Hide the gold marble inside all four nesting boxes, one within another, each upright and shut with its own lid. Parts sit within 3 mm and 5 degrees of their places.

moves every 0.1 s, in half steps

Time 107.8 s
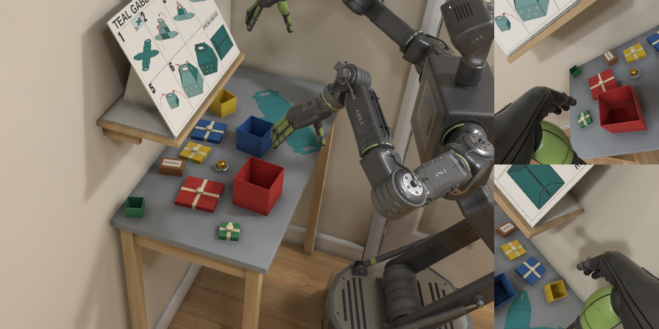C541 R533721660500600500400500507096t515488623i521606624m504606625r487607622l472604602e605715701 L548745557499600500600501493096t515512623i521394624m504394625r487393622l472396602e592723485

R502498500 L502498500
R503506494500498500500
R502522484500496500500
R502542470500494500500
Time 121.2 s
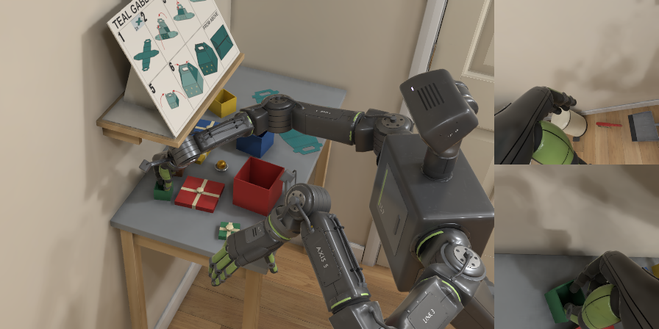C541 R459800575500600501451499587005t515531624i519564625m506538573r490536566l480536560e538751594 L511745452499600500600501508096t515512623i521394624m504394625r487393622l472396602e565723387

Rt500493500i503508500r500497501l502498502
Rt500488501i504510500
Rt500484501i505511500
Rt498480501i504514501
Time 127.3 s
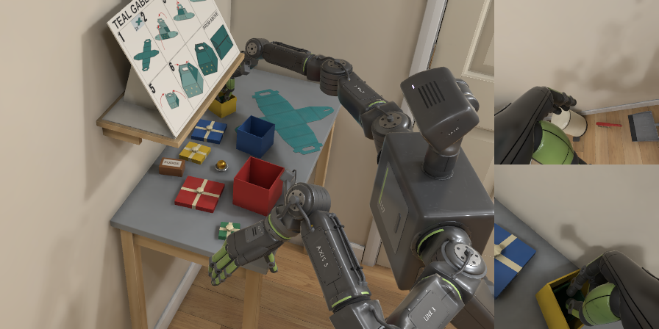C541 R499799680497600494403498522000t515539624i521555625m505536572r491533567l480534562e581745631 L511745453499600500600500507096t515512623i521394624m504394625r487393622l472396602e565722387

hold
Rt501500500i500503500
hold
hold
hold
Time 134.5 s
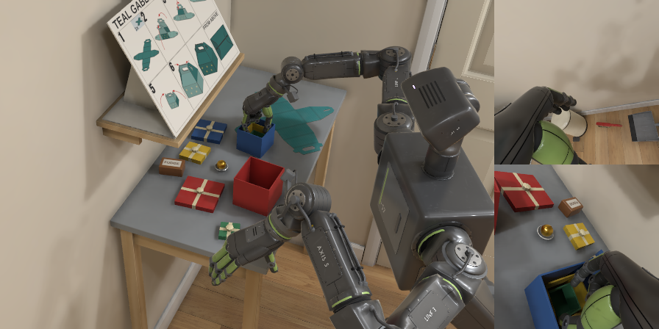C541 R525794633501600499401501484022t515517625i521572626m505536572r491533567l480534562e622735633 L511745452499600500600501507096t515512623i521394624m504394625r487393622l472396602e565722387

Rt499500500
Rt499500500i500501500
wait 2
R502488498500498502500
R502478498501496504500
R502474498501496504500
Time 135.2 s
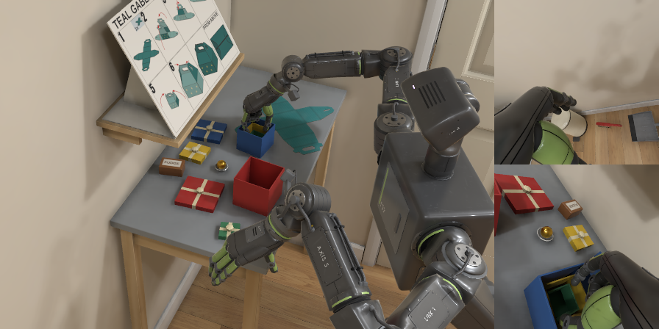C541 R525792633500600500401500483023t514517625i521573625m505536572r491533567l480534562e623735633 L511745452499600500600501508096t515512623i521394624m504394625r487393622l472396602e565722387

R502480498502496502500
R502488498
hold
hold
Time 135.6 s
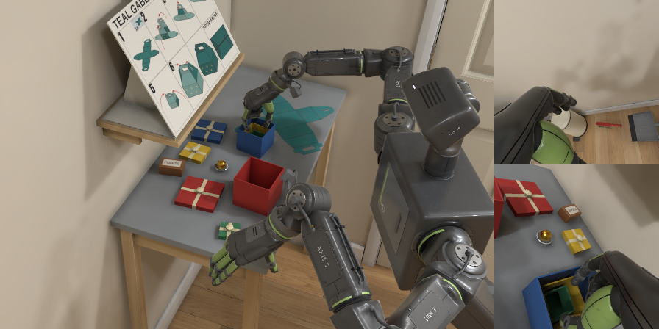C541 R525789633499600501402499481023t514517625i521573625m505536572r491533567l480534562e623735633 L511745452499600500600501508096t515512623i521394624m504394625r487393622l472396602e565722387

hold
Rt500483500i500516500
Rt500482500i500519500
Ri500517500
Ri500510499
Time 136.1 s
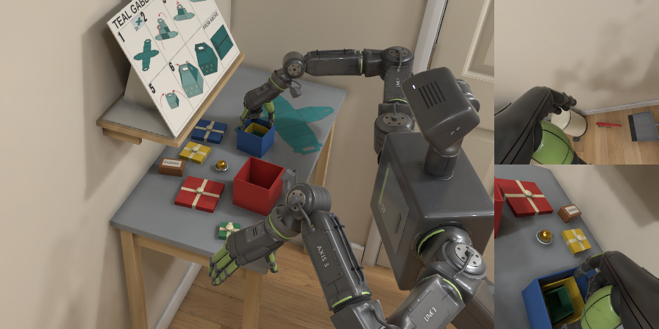C541 R525789633499600500402499481047t514501625i521591626m505536572r491533567l480534562e623735633 L511745452499600500600501508096t515512623i521394624m504394625r487393622l472396602e565722387

Ri500506500
Rt501496499i501509499
Rt501494498i501511498
Rt502492498i502515496
Rt501491498i501517495
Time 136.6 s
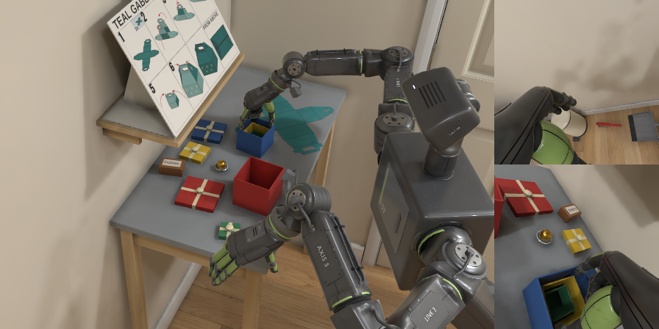C541 R525789633499600501402499481047t516503624i521594626m505536572r491533567l480534562e623735633 L511745452499600500600501507096t515512623i521394624m504394625r487393622l472396602e565722387

Rt501488499i501518495
Rt500486499
hold
R500496498
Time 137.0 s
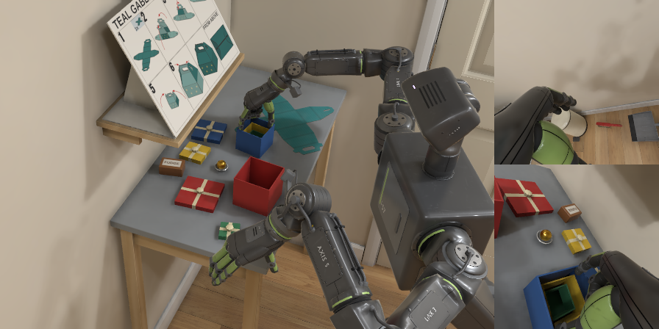C541 R526789633500600501402500481046t516504626i521595625m505536572r491533567l480534562e623735633 L511745452499600500600501508096t515512623i521394624m504394625r487393622l472396602e565722387

R500478498
R501454494
R500428484
R500410470
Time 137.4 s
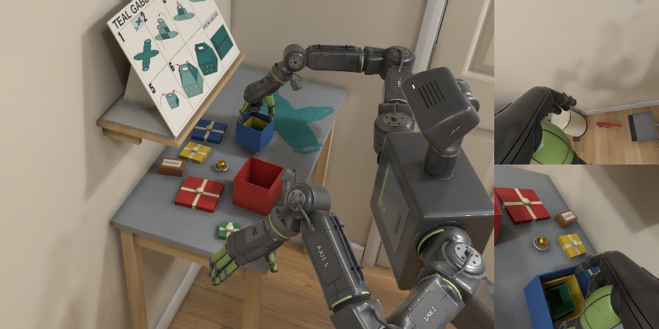C541 R525781631499600500402499481046t517505626i521596625m505536572r491533567l480534562e624734633 L511745453499600500600501508096t515512623i521394624m504394625r487393622l472396602e565722387

R501410446500498500500e490508503
R502424426500496500500e483508504
R500442409500496500500
R502460399500496498500
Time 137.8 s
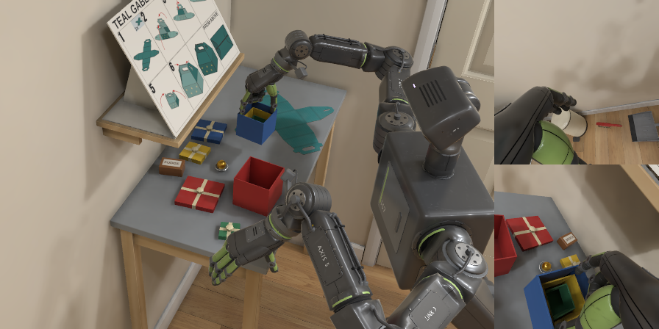C541 R525764617499600501402499479046t517505626i521596625m505536572r491533567l480534562e621735634 L511744452499600500600501507096t515512623i521394624m504394625r487393622l472396602e565722387

R502470393498496498500
R502472393498496500500
R502474393500494500500
R502476393500494498500
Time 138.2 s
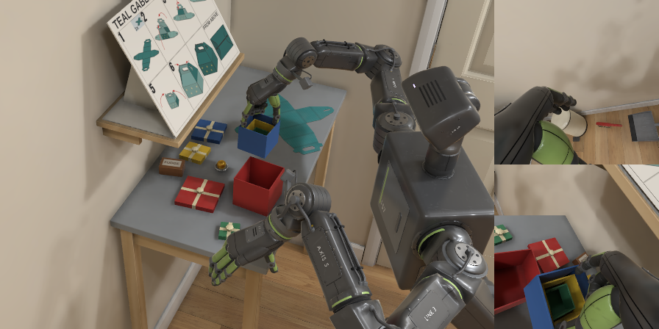C541 R526759594500600501403500476046t517505626i521596625m505536572r491533567l480534562e611735635 L511745452499600500600501507096t515512623i521394624m504394625r487393622l472396602e565722387

R500484395498496498500
R501496403498496500500
R503516436
R504530470
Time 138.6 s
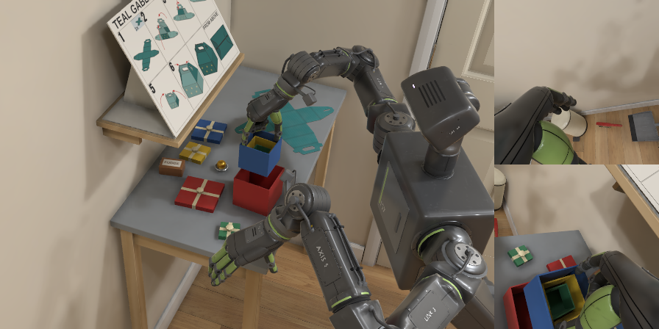C541 R525759574500600500404500473046t517505626i521596625m505536572r491533567l480534562e597736634 L511745452500600500600500508096t515512623i521394624m504394625r487393622l472396602e565722387

R503522490
hold
hold
R502498498
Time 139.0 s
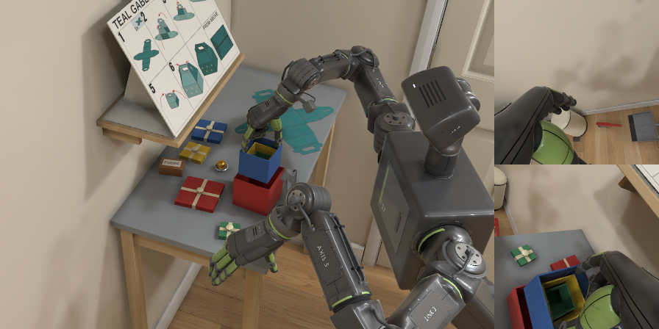C541 R525762573500600500404500473046t517505626i521596625m505536572r491533567l480534562e597736634 L511745452499600500600501507096t515512623i521394624m504394625r487393622l472396602e565722387

R502502498
R502518498500500498500
R504538501500498498500
R504550501
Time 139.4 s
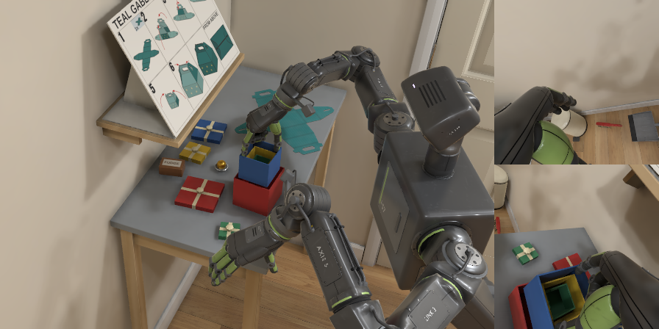C541 R526766573501600500404501473046t517505626i521596625m505536572r491533567l480534562e598736635 L511745452499600500600501508096t515512623i521394624m504394625r487393622l472396602e565722387

R502554498
R502556498
R504556499
R504554499
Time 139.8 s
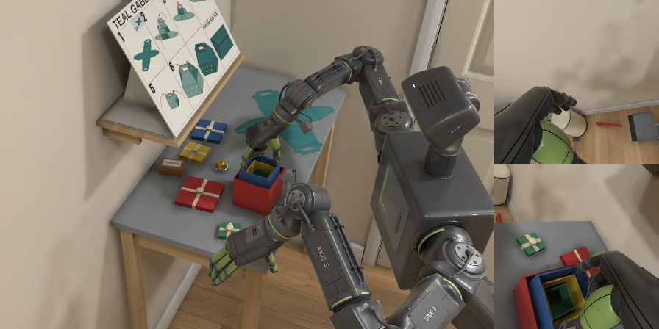C541 R526779573501600500404501472046t517505626i521596625m505536572r491533567l480534562e601736635 L511745452499600500600501508096t515512623i521394624m504394625r487393622l472396602e565722387

R502550498
R502538498
R502526498
R502512498
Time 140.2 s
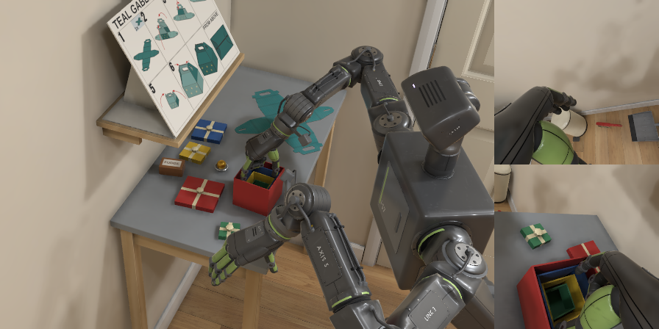C541 R526789573501600500404501472046t517505626i521596625m505536572r491533567l480534562e602736635 L511745452499600500600501507096t515512623i521394624m504394625r487393622l472396602e565722387

hold
hold
hold
R502496500
R502492500
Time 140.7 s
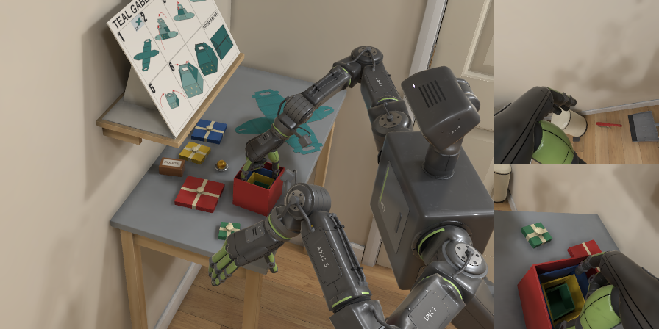C541 R526789573501600500404501472046t517505626i521596625m505536572r491533567l480534562e602736635 L511745452499600500600501507096t515512623i521394624m504394625r487393622l472396602e565722387

R500492500
R498496498502502500500
R498502498
R500502498
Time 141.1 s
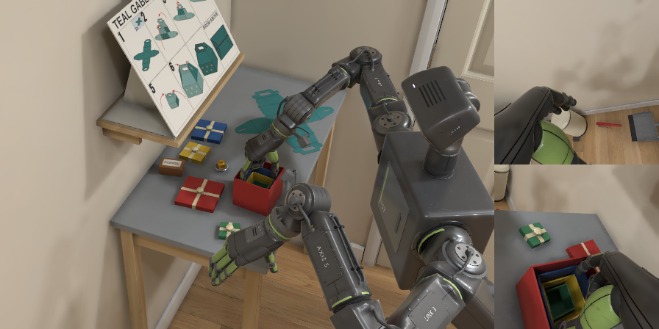C541 R525789573501600501404502473046t517505626i521596625m505536572r491533567l480534562e601736635 L511745452499600500600501508096t515512623i521394624m504394625r487393622l472396602e565722387

hold
R504500499
hold
hold
Rt498500498i500493500
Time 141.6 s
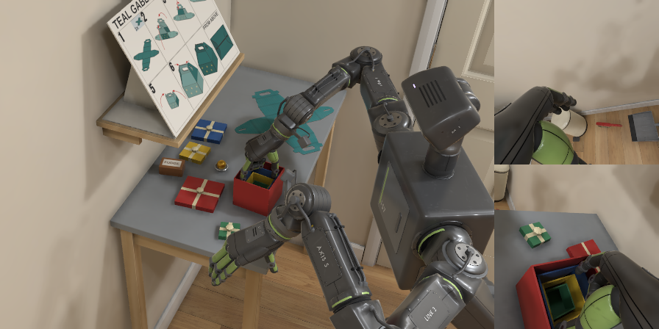C541 R525789573501600501404501473046t517505626i521596625m505536572r491533567l480534562e601736635 L511745452499600500600501507096t515512623i521394624m504394625r487393622l472396602e565722387

Rt496508498i500487501
Rt494509498
Rt497507499
Rt501502500
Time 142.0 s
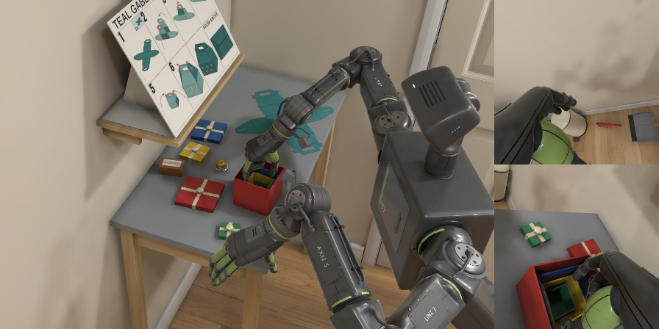C541 R525789573501600501404502473032t512513624i521584626m505536572r491533567l480534562e601736635 L511745452499600500600501507096t515512623i521394624m504394625r487393622l472396602e565722387

Rt503500500
Rt503500500
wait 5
R502498500
hold
hold
hold
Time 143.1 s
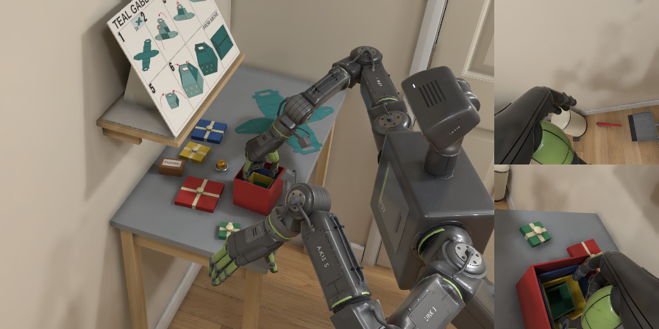C541 R525789574501600501404502473031t515513624i521584626m505536572r491533567l480534562e601736635 L511745452499600500600501508096t515512623i521394624m504394625r487393622l472396602e565722387

R502480500t500501501i494498499m501508502r499507499l499505498
R500460502e502504500
R490442511500502500500i495497499e498506500
R478434525500504500500t500503500i499498500r500502500
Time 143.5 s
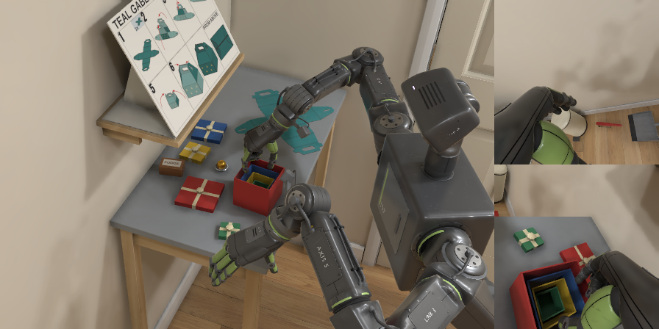C541 R524780576501600501403501474033t515514625i515581625m506544574r490540566l479539560e601737635 L511745452499600500600500508096t515512623i521394624m504394625r487393622l472396602e565723387

R460454545500506502500t501511498i501490499m500500498r500501498l500501498
R447488561500510502500t500504500i500495500m499500500r500500499l500500499
R440510569500510502500t500497500i500501500m500500501r500500501l500500501
R440522571502510502500r500500501l500500501
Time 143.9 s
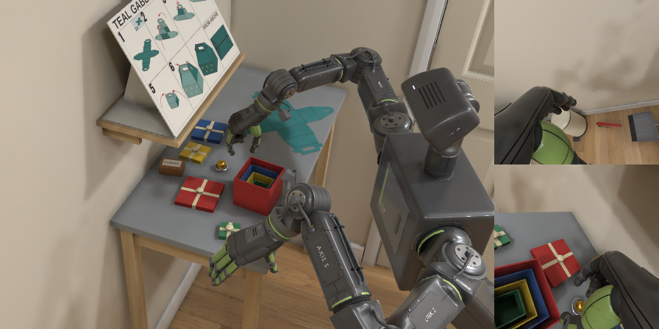C541 R512778589500600500402500481028t515517624i515577625m506544574r490540566l479539560e600737635 L511745452499600500600501507096t515512623i521394624m504394625r487393622l472396602e565722387

R442530569502510502500
R447536563502510502500
R456550553502510502500
R471564538502508502500
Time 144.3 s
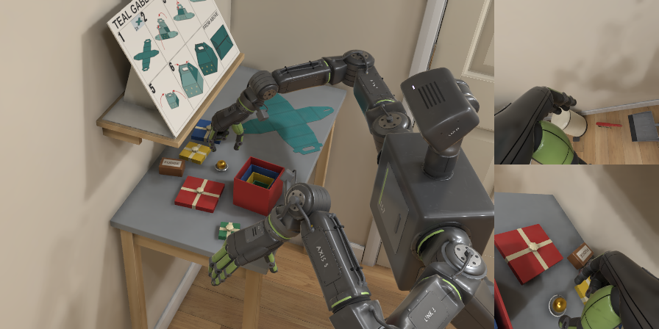C541 R501788602500600501401500488032t515515624i515579625m506544574r490540566l478539560e596739634 L511745452499600500600501508096t515512623i521394624m504394625r487393622l472396602e565722387

R485558520
R497540506
R502520498
hold
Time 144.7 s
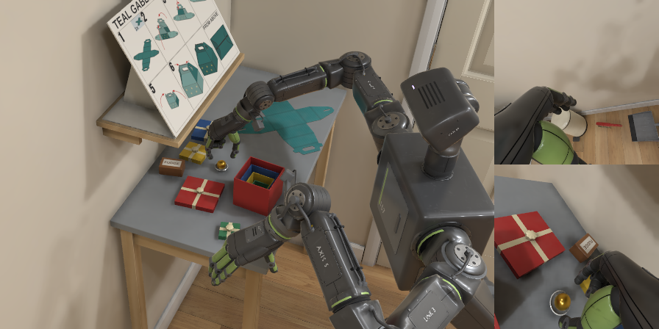C541 R499796604499600501401499489032t515514624i515579625m506544574r490540566l478539560e594740634 L511745452499600500600501508096t515512623i521394624m504394625r487393622l472396602e565722387

hold
hold
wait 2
R500512500t500506500i500495500
R500528500
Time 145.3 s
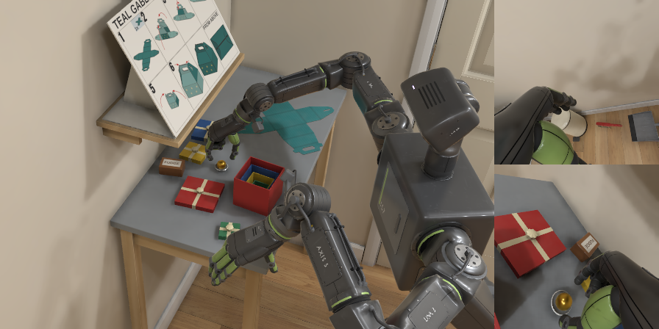C541 R499798604499600501401499489028t515517624i515577625m506544574r490540566l478539560e594740634 L511745452499600500600501507096t515512623i521394624m504394625r487393622l472396602e565722387

R502528498
R502518498t500504500i500495500
R502508498t500504500
Ri500496500
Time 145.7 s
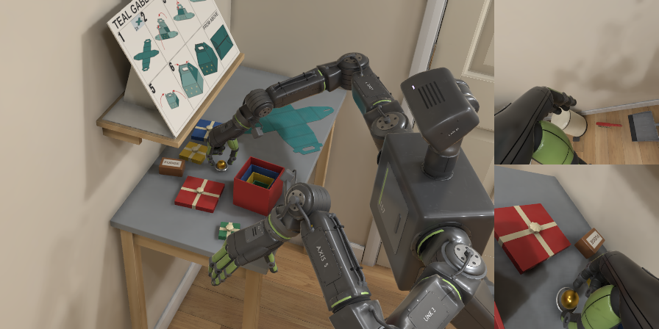C541 R499802604499600501401499489020t515522624i516572625m506544574r490540566l478539560e593741634 L511745452499600500600500507096t515512623i521394624m504394625r487393622l472396602e565722387

Rt500504500i500496500
Rt500504500i500496500
Rt500504500i500496500
Rt500504500i500495500
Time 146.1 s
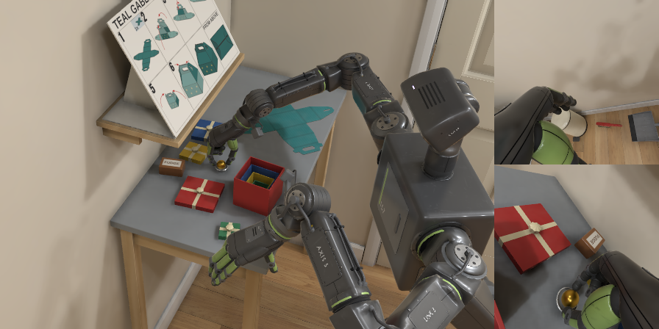C541 R499802604499600501401499489014t515526624i516567625m506544574r490540566l478539560e593741634 L511745452499600500600501508096t515512623i521394624m504394625r487393622l472396602e565722387

Rt500504500
Rt500501500i500499500
Rt500505499i500496499m500500499r500500499
Rt500509497i501491497m500500497r500500497l500500497
Rt500511497i501489497l501500497
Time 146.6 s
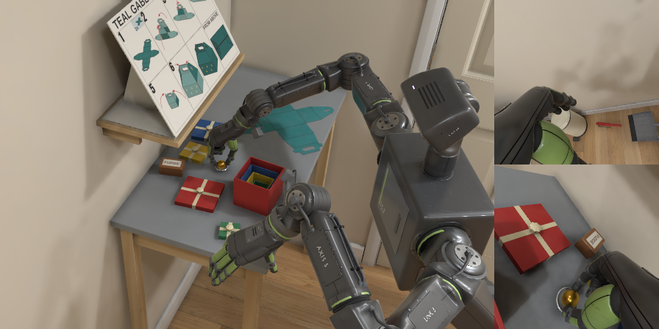C541 R499802604499600501401499489011t515528624i516565625m506544573r490540564l478539558e593741634 L511745452499600500600501508096t515512623i521394624m504394625r487393622l472396602e565722387

Rm500500497r500500497
R502494498t501511497i501489497m500500497r500500497l501501498
R502476498m500500497l501501498
R505452495m500500497r500500497l500500498
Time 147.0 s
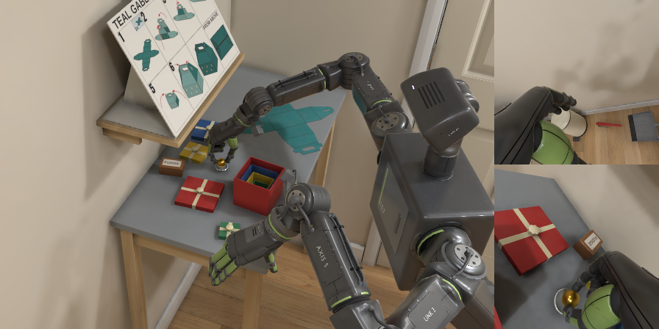C541 R499799604499600501401499489011t515529624i515565625m507544569r490540561l479540555e594741634 L511745453500600500600500507096t515512623i521394624m504394625r487393622l472396602e565722387

R515426482500498500500m500500497r500500497l500500498
R527410467500494500500
R543416449500490500500m500500497r500501497l500501498
R555430435502486500500
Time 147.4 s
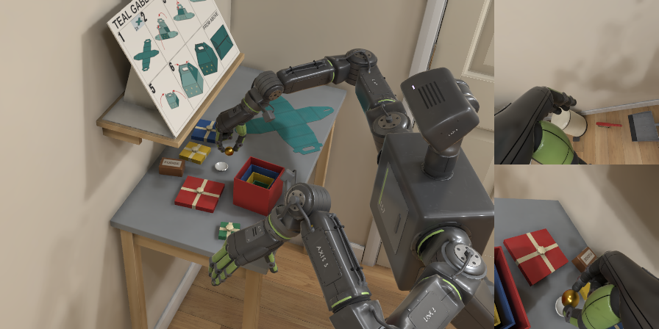C541 R506782596499600501401499483011t515529624i515565625m507544566r490541558l478541553e597738635 L511745452499600500600501508096t515512623i521394624m504394625r487393622l472396602e565722387

R562440428502486500500m500500497l500501498
R565452424502486500500
R565478420502484500500m500501498r500501499
R563510424500484498500
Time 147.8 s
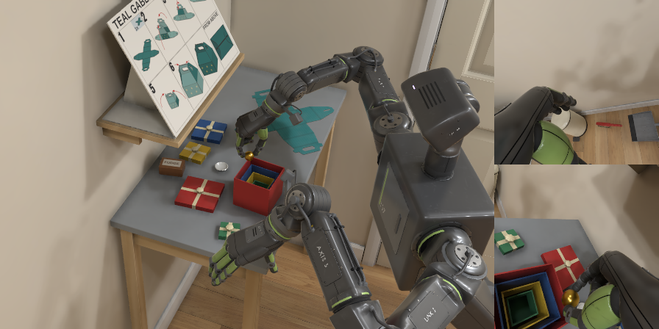C541 R520775579497600503404498472011t515529624i515565625m507545563r490541556l478541551e601736635 L511745452499600500600501508096t515512623i521394624m504394625r487393622l472396602e565722387

R548550442500488498500
R531580464500492498500r499502499
R517576482
R507554493
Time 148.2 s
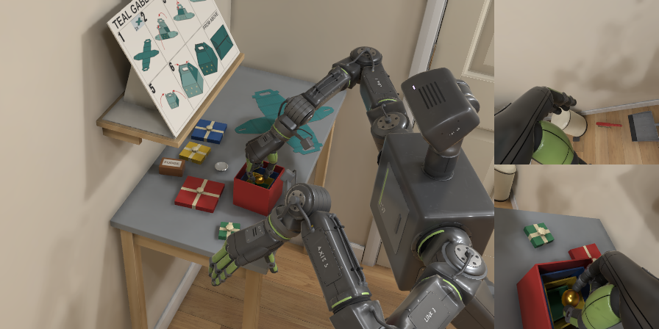C541 R525790573499600504405500468011t515529624i515565625m507545563r490543556l478541551e601737635 L511745452499600500600501507096t515512623i521394624m504394625r487393622l472396602e565722387

R504528499
R502508498
hold
hold
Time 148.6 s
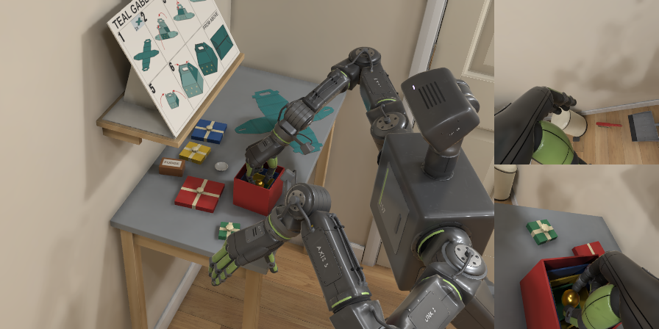C541 R525793573499600504405500468011t515529624i515565625m507545563r490543556l478541551e601737635 L511745452499600500600501507096t515512623i521394624m504394625r487393622l472396602e565722387

R500502500500500502500
R500506500
R502508500
R502506498
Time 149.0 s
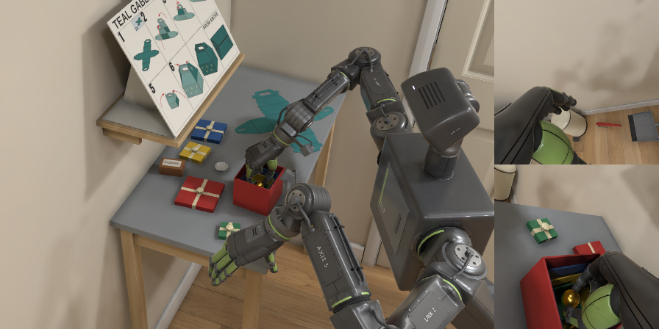C541 R525795573498600503405499468011t515529624i515565625m507545563r490543556l478541551e601737635 L511745452499600500600501508096t515512623i521394624m504394625r487393622l472396602e565722387

hold
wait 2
Rt500505499i501494499
Rt499500500i500499500
Rt500498500i500502500
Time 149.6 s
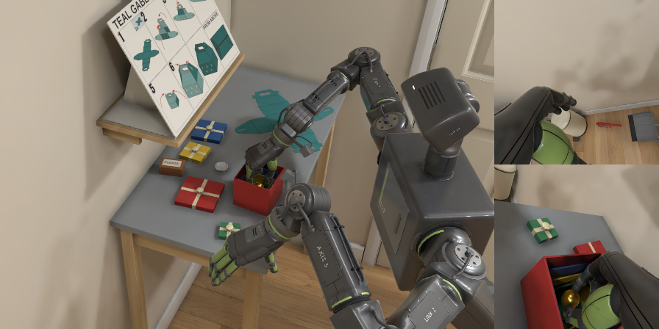C541 R525795573498600503405499468012t515528624i515566625m507545563r490543556l478541551e601737635 L511745452499600500600501508096t515512623i521394624m504394625r487393622l472396602e565722387

Rt500497500i500502500
Ri500502500
Rm500499504r500499502l500499502
Ri500501500m500498507r500498506l500499503
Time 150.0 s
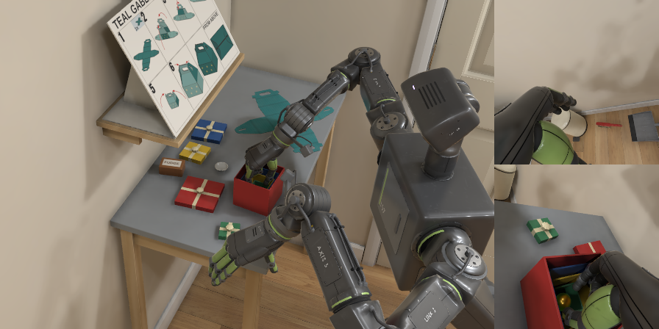C541 R525795573498600503405499468016t515525624i515568625m507545563r490543556l478541552e601737635 L511745452499600500600501508096t515512623i521394624m504394625r487393622l472396602e565722387

Rt500499500i500501500m500498508r500499504l501497504
Rm500500505r501497504l501499505
Rm500501504r501498504
Rm500500502l501500503
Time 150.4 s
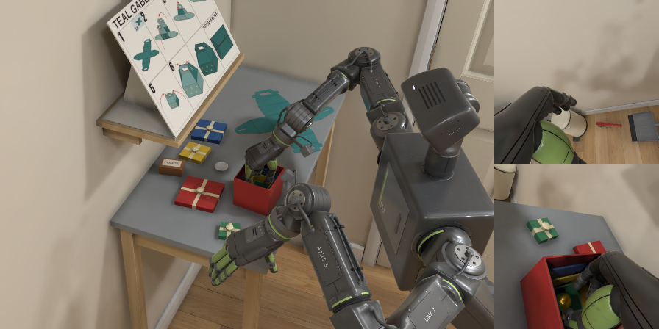C541 R525795573498600503405499468016t515525624i515569625m507543571r490540562l478539557e601737635 L511745452499600500600501508096t515512623i521394624m504394625r487393622l472396602e565722387

Rm499500502r500500502l500500502
Rm499500502r500500502
R502488500t500495500i500505500l500500501
R502470500
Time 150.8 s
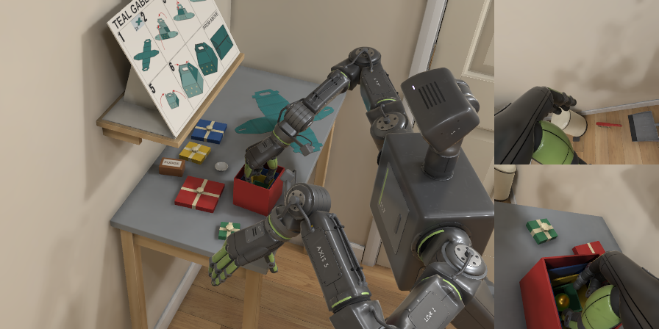C541 R525793573498600503405499468020t515522624i515572625m506543574r491539565l478539559e601737635 L511745452499600500600501508096t515512623i521394624m504394625r487393622l472396602e565722387

R499446494r499501501
R494422485500498502500
R483422465500490502500
R466444441500482500500
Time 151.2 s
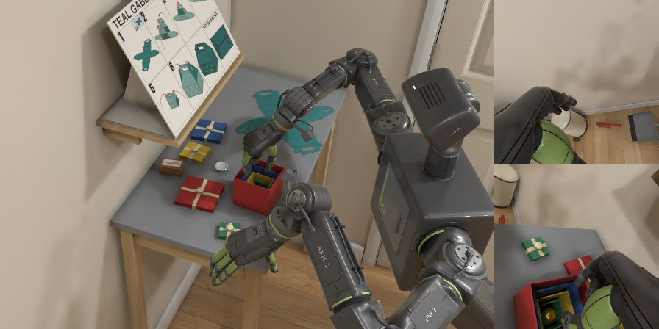C541 R522778567496600503407498463024t514520624i515574625m506543574r490540566l479539559e597738635 L512745452499600500600501508096t515512623i521394624m504394625r487393622l472396602e565722387

R454476423502478500500
R451506417502476502500
R453526415499476504500
R457536417499476504500e417538456
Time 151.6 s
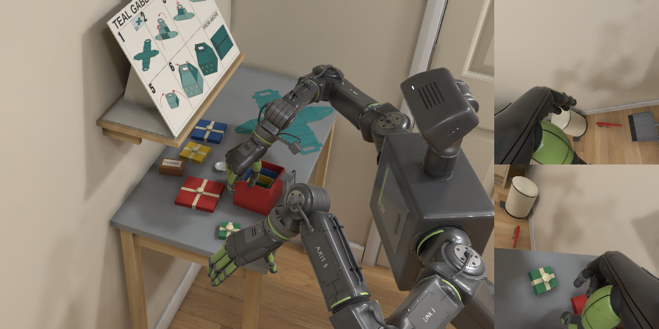C541 R511781549495600503415497447024t514520624i515574625m506543574r490540566l479539559e574747627 L511745452500600500600500508096t515512623i521394624m504394625r487393622l472396602e565722387

R463548428499480504500e433536457
R471564444500484502500e454536466
R481568461500490502500e473530476
R492556483500494502500e493526489
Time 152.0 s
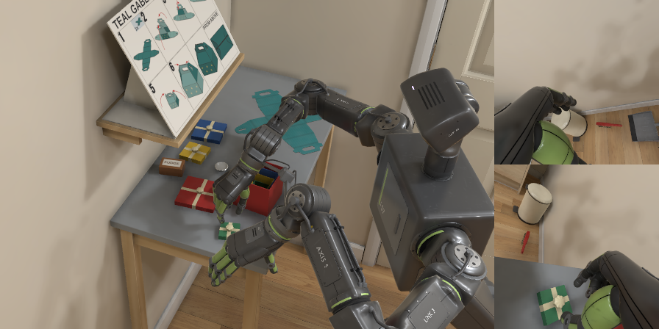C541 R505794539494600503421497438024t514520624i515574625m506543574r490540566l479539559e562755620 L511745452499600500600501508096t515512623i521394624m504394625r487393622l472396602e565722387

R501534496e503518496
R502514500e502504500
Re500500500
hold
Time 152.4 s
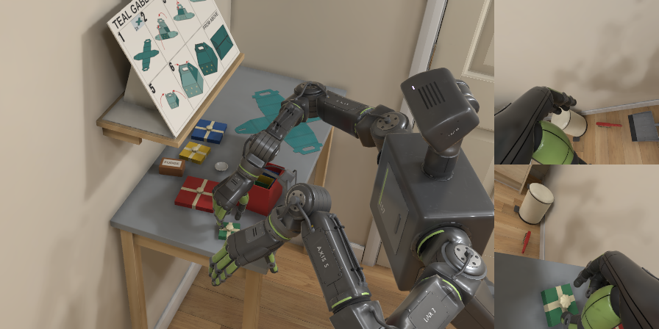C541 R505798539494600502422496438024t514520624i515574625m506543574r490540566l479539559e563757620 L511745452499600500600501508096t515512623i521394624m504394625r487393622l472396602e565722387

hold
R502510498498502502500t501505500i500495500
R502522500
R502522500i500495500
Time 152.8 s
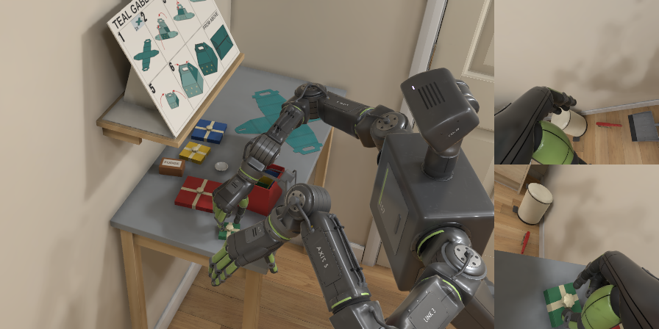C541 R505801538493600502421495438018t515524624i515570626m506543574r490540566l479539559e564758620 L511745452499600500600501508096t515512623i521394624m504394625r487393622l472396602e565722387

R502514500t500504500i500494500
hold
Rt500503500i500494500
Rt500503500i500494500
